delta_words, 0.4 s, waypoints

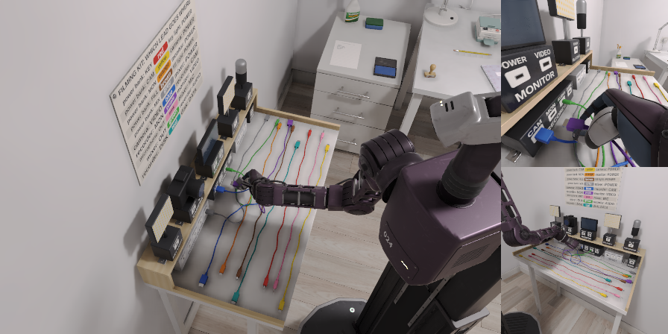R -37 1195 878, -60 77 21, 35 2 94, 7, tips 13 25 104, 13 52 105, 6 36 57, -8 34 52, -16 31 48. Base. Camera 2048, 0 78 62, 100 0 0

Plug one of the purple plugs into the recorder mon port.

R left 16 down 25 away 32 cw 5 close 7t501510497i501491497m500500500r500500500l500500500 B500500500
